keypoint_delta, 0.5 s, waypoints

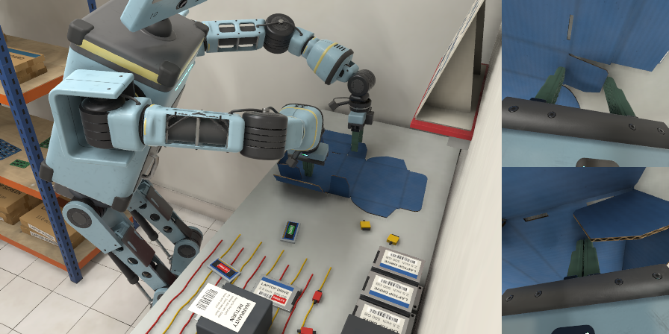R 174 789 1117, 12 95 27, -91 0 40, 0. L 348 771 1254, 4 99 -9, 40 7 91, 61. Base. Camera 806, 0 57 82, 100 1 0

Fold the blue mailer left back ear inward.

R500509501504500498495500502 L481480480489505435495470450 B500500500
